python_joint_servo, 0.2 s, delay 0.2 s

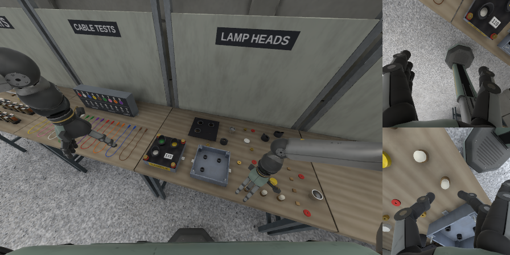R joints 86 62 -123 115 -58 -16 11, 383 -329 97, -1 0 -100, -61 79 0, 44, tips 0 -32 145, 23 101 131, 0 30 147, -23 101 130. L joints 149 63 -142 121 -81 22 -122, 424 380 391, -1 0 -100, 17 -98 0, 126, tips 0 76 145, 23 -74 147, 0 -74 147, -23 -74 147. Torso joints 926. Base. Camera 135 -1 803, 69 -1 -73, -1 -100 0
right.servo_j([1.499, 1.079, -2.141, 2.015, -1.005, -0.287, 0.201])
right.gripper.move(0.044)
right.move_thumb(0.000, -0.032, 0.145)
right.move_index(0.023, 0.101, 0.131)
right.move_middle(0.000, 0.030, 0.147)
right.move_ring(-0.023, 0.101, 0.130)
left.servo_j([2.599, 1.101, -2.481, 2.106, -1.413, 0.377, -2.131])
left.gripper.move(0.126)
left.move_thumb(0.000, 0.076, 0.145)
left.move_index(0.023, -0.074, 0.147)
left.move_middle(0.000, -0.074, 0.147)
left.move_ring(-0.023, -0.074, 0.147)
torso.move(0.926)
base.move(0.000, 0.000, 0.000)

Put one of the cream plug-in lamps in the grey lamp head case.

right.servo_j([1.442, 1.054, -2.148, 1.966, -0.947, -0.306, 0.170])
right.gripper.move(0.045)
right.move_index(0.023, 0.104, 0.128)
right.move_ring(-0.023, 0.104, 0.128)
